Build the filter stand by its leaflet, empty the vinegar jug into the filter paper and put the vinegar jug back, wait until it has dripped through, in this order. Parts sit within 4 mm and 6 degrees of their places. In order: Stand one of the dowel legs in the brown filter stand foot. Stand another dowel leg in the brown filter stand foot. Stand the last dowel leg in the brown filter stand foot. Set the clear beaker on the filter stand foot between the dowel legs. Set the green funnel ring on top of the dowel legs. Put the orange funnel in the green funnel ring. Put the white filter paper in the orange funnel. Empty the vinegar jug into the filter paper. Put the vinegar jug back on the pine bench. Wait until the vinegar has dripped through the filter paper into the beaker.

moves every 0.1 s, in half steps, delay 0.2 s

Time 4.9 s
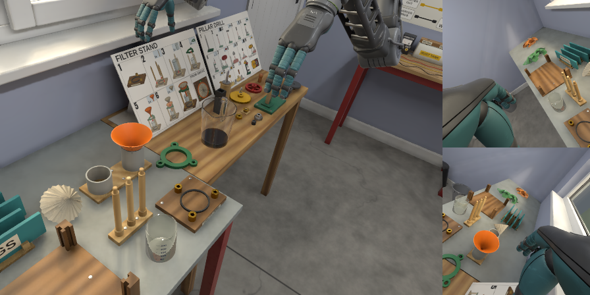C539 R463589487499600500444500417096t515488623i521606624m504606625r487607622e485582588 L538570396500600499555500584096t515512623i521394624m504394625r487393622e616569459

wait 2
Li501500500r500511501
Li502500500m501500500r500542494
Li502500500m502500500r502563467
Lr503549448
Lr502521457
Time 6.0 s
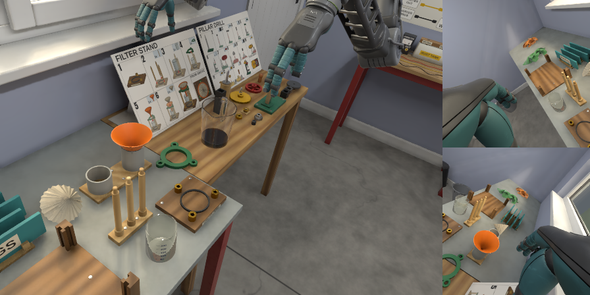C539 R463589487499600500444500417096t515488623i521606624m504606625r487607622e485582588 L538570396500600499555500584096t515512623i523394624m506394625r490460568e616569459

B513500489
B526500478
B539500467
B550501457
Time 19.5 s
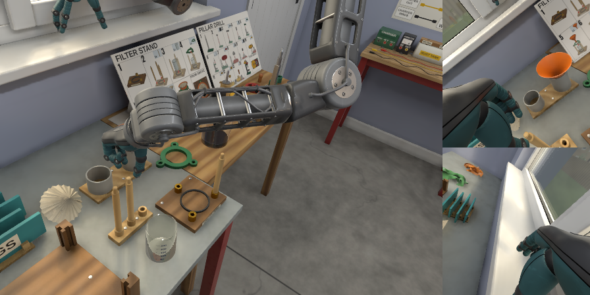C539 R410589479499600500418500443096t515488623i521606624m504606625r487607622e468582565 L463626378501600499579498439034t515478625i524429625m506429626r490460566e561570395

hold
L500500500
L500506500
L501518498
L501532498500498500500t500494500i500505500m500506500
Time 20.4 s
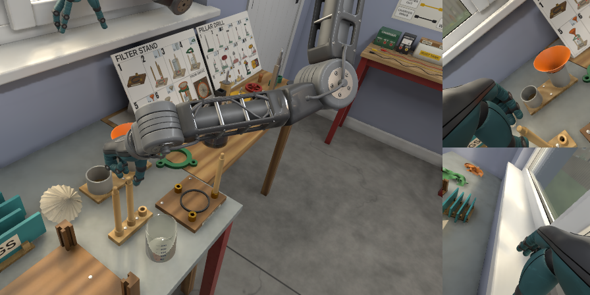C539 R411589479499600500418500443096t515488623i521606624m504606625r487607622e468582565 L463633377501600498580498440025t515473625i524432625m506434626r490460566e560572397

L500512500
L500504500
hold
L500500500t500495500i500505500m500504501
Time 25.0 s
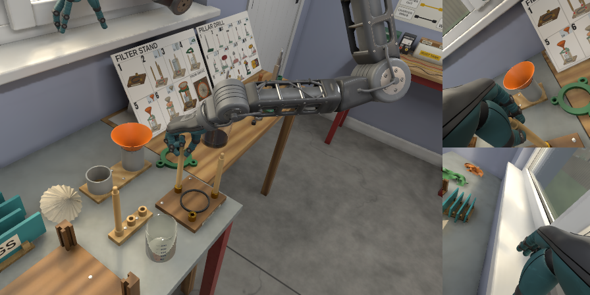C539 R410589479499600500418500443096t515488623i521606624m504606625r487607622e467582565 L490637410499600499594501466008t515465624i524441625m506442625r490457556e599573416

L499508497
L499506497
hold
L500502500
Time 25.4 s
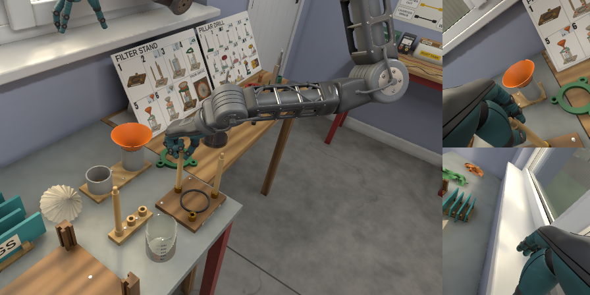C539 R410589479499600500418500443096t515488623i521606624m504606625r487607622e467582565 L490639409500600501594501466008t515465624i525442626m507442625r490457556e598573415

hold
L500500500501500498500
hold
hold
Lt501492498i498505499m500502500
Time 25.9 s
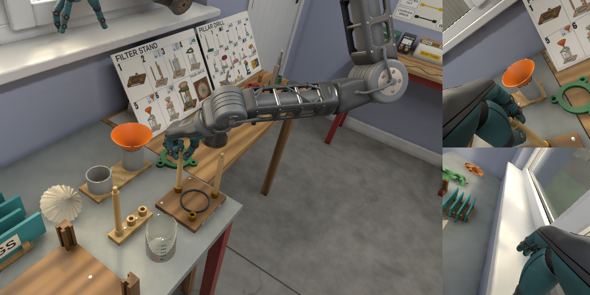C539 R410589479499600500418500443096t515488623i521606624m504606625r487607622e467582565 L490639409500600501594500466008t515465624i525442626m507442625r490457556e597573415

Lt500497500i499502500m500501500
Lt500501500i500499500m500499500
Lt500503500i501497500m500497500
Lt500505499i500495499m500495499
Lt500506499i500494499m500493499r500502504
Lt500504500i499496500m500496500r500503506
Lr500502508
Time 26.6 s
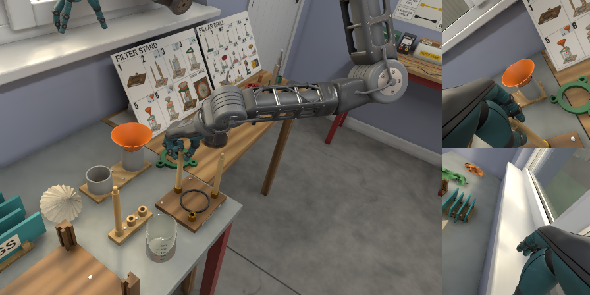C539 R410589479499600500418500443096t515488623i521606624m504606625r487607622e467582565 L490639409500600501594500466015t515468624i525438626m507439625r490457556e597573415

L500498500t500506500i500494500m500494501
L500488500r500500504
L500472500i500496500
L500450500
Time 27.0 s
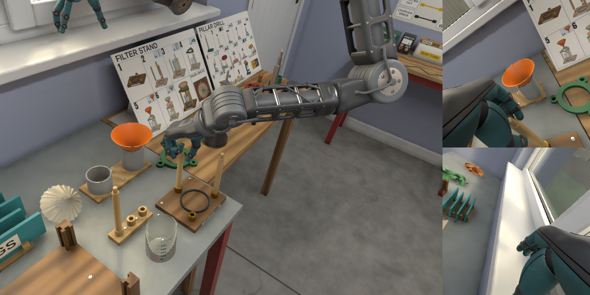C539 R410589479499600500418500443096t515488623i521606624m504606625r487607622e467582565 L490639409500600501594500466025t515473624i524433626m507433625r490460564e597573415

L496432495500498500500e507492492
L480430478500490500500
L464442458500480500500
L446466436498472499500
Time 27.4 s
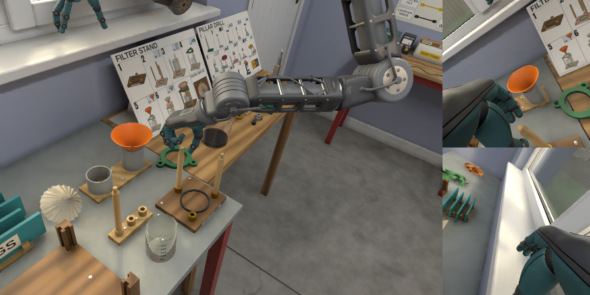C539 R411589479499600500418500443096t515488623i521606624m504606625r487607622e467582565 L490630408500600501594500467034t515477624i524429626m507429626r490460566e599572413

L436490424498466499500
L430502419497464501500
L433502418497464501500
L433502418498464499500e420520500
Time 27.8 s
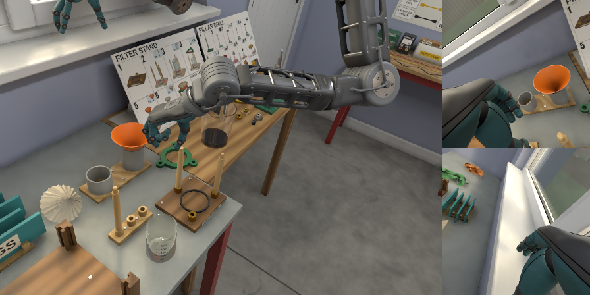C539 R410589479499600500418500443096t515488623i521606624m504606625r487607622e468582565 L479622396500600500599500485034t515477624i524429626m507429626r490460566e589575411

L432504420498464499500e416516500
L436506424497468501500e421510498
L445508434497472501500
L467518460497482501500
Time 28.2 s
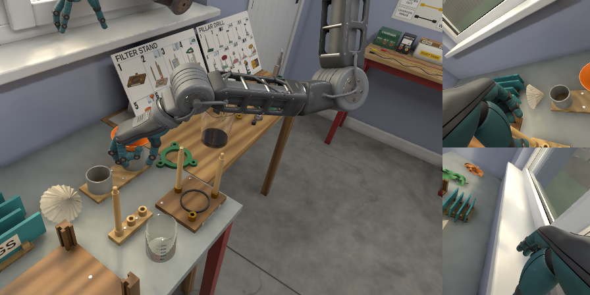C539 R410589479499600500418500443096t515488623i521606624m504606625r487607622e468582565 L465622379501600500599499511034t515477624i524429626m507429626r490460566e573579411

L488524484
L501520498
hold
hold
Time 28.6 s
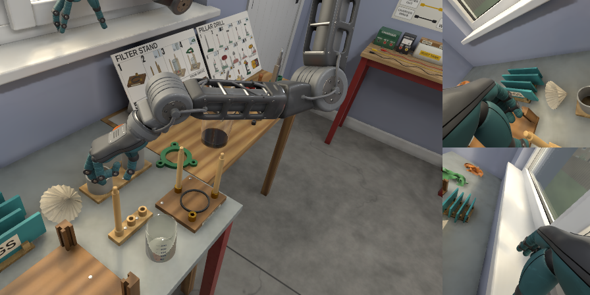C539 R410589479499600500418500443096t515488623i521606624m504606625r487607622e468582565 L457626370501600499597500524034t515477624i524429626m507429626r490460566e563580410

hold
hold
L501514498
L499528497501498498500t500496501i500506500m500506500
L498542499
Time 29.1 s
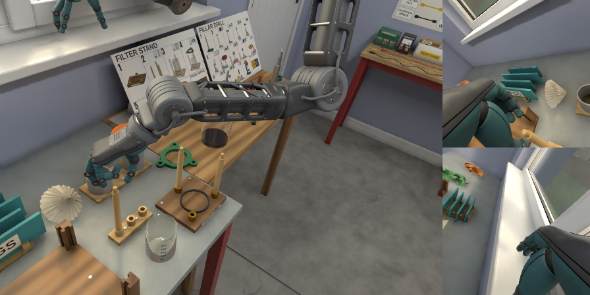C539 R410589479499600500418500443096t515488623i521606624m504606625r487607622e468582565 L457627370500600498597500524034t515477624i524429626m507429626r490460566e563580411

L498548499t500495500
L500546500t500496499i500503499m500502499
L500536500t501492498i499504499m499504499r500500498
L501518498t500499500i499500500m499500500r500500501
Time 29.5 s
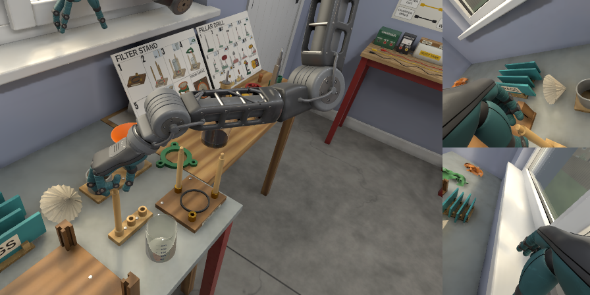C539 R410589479499600500418500443096t515488623i521606624m504606625r487607622e468582565 L457634369501600499597499525024t515474625i524435626m507434626r490460566e562580412

L501506498i500499501r500500501
Lr500500501
Lt500496500i501505500m501504500
Li500506500
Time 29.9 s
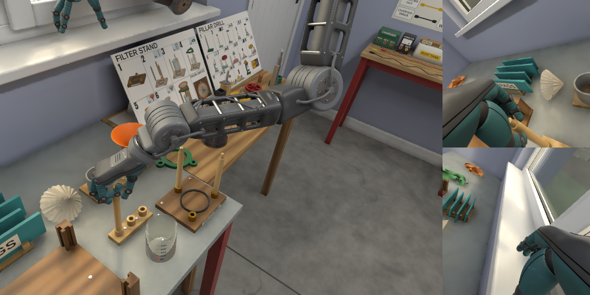C539 R411589479499600500418500443096t515488623i521606624m504606625r487607622e468582565 L458639369501600499597499525019t515470624i523436625m506436625r490460566e561581412

Lt500495500i500506500m500505500
Lt500496500i500506500m500505500
Lt500501500i500507499m500505500
Lt500498499i499502499m500501499
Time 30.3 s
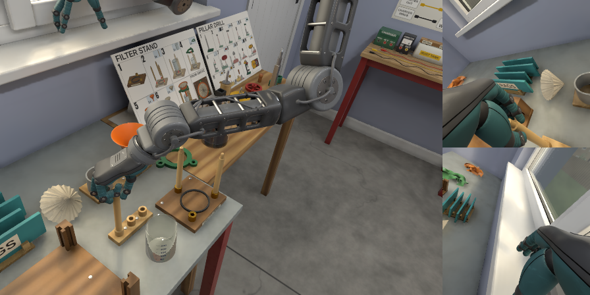C539 R410589479499600500418500443096t515488623i521606624m504606625r487607622e468582565 L457639369501600499597499525012t515467624i524441626m507439625r490460566e561581412

Lt501492498i499502499m500501499r500500498
Lt501487496i499503498m500502498r500500497
Lt501489497r500500497
Li499506498m499505498r500500497
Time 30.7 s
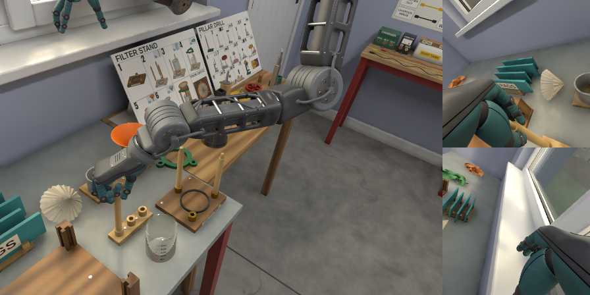C539 R410589479499600500418500443096t515488623i521606624m504606625r487607622e468582565 L458639369501600499597499525010t515467624i524443626m507441625r490460566e561581412

Lr500500497
Lr500500497
Lr500500497
L500498500
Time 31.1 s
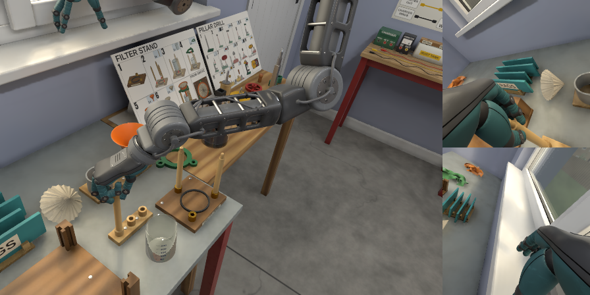C539 R410589479499600500418500443096t515488623i521606624m504606625r487607622e468582565 L458639369501600499597499525008t515465624i524444625m506441625r490460562e561581412

L500486500r500499497
L501470503
L510450510
L524440522r500499499
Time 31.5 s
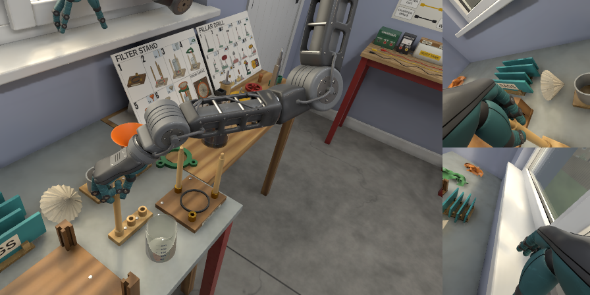C539 R410589479499600500418500443096t515488623i521606624m504606625r487607622e468582565 L457638369501600499597499525008t515465624i524444625m506441625r490460558e561581412

L549458545
L570486563
L590502565500500500500r500499499
L598504553
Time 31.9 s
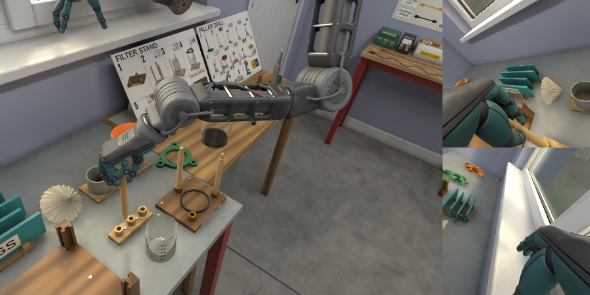C539 R410589479499600500418500443096t515488623i521606624m504606625r487607622e468582565 L462628374501600498597499525008t515465624i524444625m506441625r490458556e569581413

L604504534499500502500e606480535
L607504517e603468529
L604504502e596458520
L591504495e582456513
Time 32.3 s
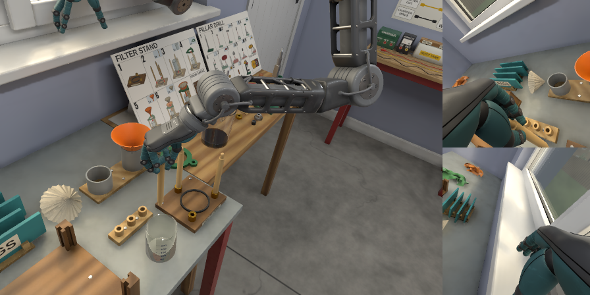C539 R410589479500600500418500443096t515488623i521606624m504606625r487607622e467582565 L483628385500600498597500525008t515465624i524444625m506441625r490457555e591579421

L559516496e550472509
L526524498e518492505
L505518498e503500504
hold
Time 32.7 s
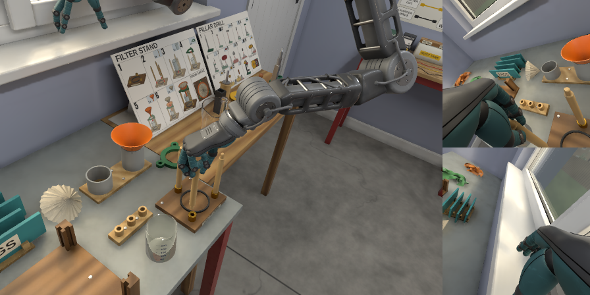C539 R411589479500600500418500443096t515488623i521606624m504606625r487607622e468582565 L501630386500600498597501525008t515465624i524444625m506441625r490457555e607571424

hold
hold
L498502499
L497506501
L497510501
